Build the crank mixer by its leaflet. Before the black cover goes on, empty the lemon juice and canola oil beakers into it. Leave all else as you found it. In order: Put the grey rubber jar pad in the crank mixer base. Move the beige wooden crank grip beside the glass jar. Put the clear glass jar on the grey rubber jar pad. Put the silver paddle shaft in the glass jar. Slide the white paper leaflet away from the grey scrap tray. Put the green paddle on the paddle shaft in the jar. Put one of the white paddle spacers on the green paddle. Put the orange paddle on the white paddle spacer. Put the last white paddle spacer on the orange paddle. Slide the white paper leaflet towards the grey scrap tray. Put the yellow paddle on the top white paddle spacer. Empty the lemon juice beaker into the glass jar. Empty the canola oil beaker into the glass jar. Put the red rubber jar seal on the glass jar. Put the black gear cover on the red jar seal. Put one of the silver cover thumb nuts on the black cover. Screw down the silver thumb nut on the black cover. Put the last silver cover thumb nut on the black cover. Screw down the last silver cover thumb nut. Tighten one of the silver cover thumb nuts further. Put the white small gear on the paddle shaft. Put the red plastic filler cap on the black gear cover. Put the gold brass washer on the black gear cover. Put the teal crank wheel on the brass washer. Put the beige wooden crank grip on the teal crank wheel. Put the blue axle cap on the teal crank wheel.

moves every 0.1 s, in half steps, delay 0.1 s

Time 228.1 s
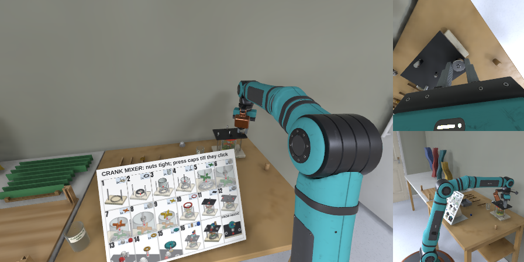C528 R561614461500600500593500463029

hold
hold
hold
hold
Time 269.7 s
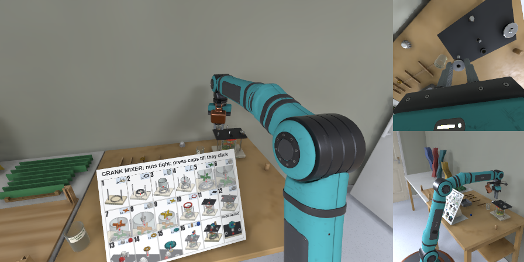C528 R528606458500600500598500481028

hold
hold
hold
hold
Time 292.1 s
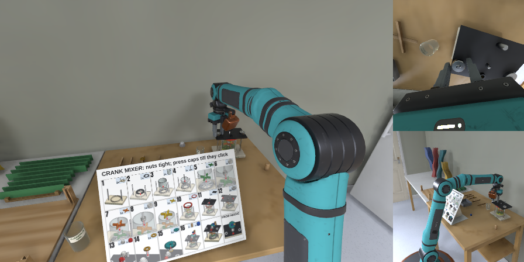C528 R528616457500600500581500559037

R501498499500360500500
R502498499500352500500
R502498499500348500500
R501498498500348500500
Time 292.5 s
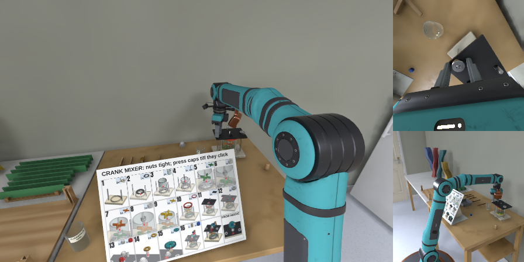C528 R528616458500600500528500596037

R502496498500348500500
R502496498500348500500
R501496498502348501500
R501498498502348501500
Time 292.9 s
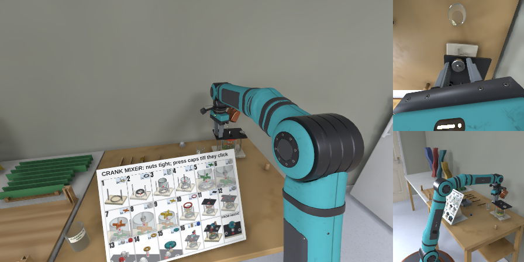C528 R528616458500600499450501587037

R503498497501348501500
R503498498500348500500
R501498497500348500500
R501496498500348500500
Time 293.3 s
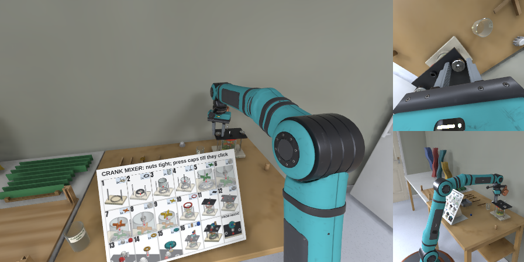C528 R528616458500600500403500524037

R500496498500348502500
R502496498500348502500
R503498499500348500500
R501498498500348500500
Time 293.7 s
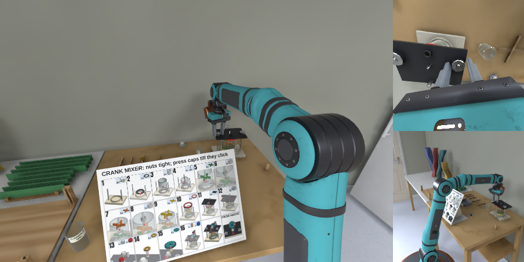C528 R528616458500600500422500438037

R501498499500348500500
R501496497500348500500
R501496497500348500500
R502496498500350500500
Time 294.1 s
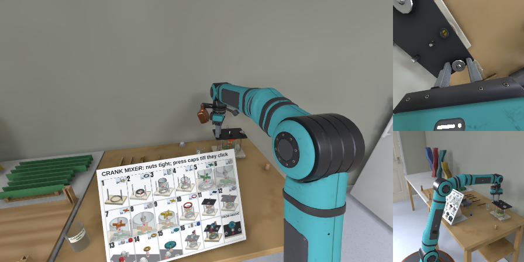C528 R528616458500600500490500400037

R502498498500350500500
R502498498498348500500
R501498498498348499500
R501496498500348500500
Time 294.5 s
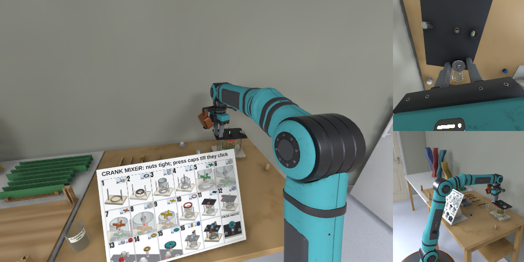C528 R528616458500600500565500424037

R501496499500372500500
R502496499500416500500
R501498497500456500500
R501498498
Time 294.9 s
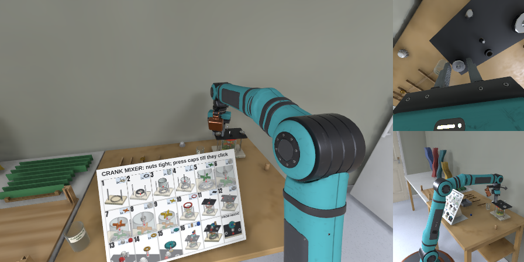C528 R528616458500600500597500474037

hold
hold
hold
hold
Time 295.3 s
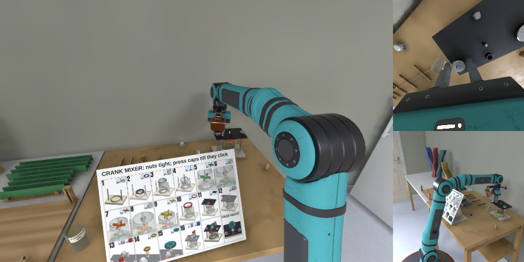C528 R528616458500600500598500482037

hold
R502498498500500500463
hold
hold
